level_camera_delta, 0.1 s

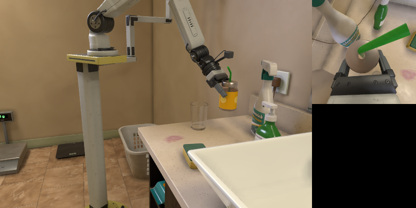R 264 198 842, 50 68 -53, -73 0 -69, 61. Camera 354, 0 28 96, 100 0 0

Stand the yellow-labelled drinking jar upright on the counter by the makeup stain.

R467497463499500500490
